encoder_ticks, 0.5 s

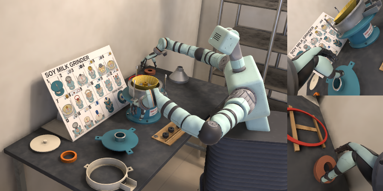R joints 60 76 -20 43 -105 75 119, 640 -603 49, 1 1 -100, 98 20 1, 81, tips 13 -11 103, 18 85 105, 3 89 105. L joints 70 84 -36 107 113 -60 9, 605 239 150, 12 -12 -99, -68 71 -17, 34, tips 13 -16 105, 20 -62 105, 6 -63 105. Torso joints 76. Base. Camera 440 1610 978, 9 -88 -46, -99 -13 5
2727,2913,1817,2539,856,2898,3400,81,13,-11,103,18,85,105,3,89,105,2849,3002,1633,3265,3338,1362,2155,34,13,-16,105,20,-62,105,6,-63,105,76,0,0,2048

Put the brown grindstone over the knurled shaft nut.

2708,2918,1823,2543,859,2882,3416,81,13,-10,104,18,88,104,3,89,105,2849,3002,1633,3264,3337,1361,2155,34,13,-15,104,20,-63,105,6,-63,105,76,0,0,2048
